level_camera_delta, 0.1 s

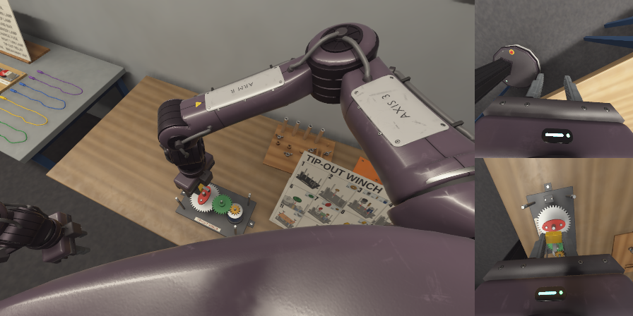R -109 589 242, 0 100 0, 50 0 86, 31. L -449 653 90, 0 100 0, -48 0 88, 41. Base. Head -10 60. Camera 1613, 0 87 50, 100 0 0

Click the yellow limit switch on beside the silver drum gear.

R500500500500500500469 L500500500500500500500 B499494533
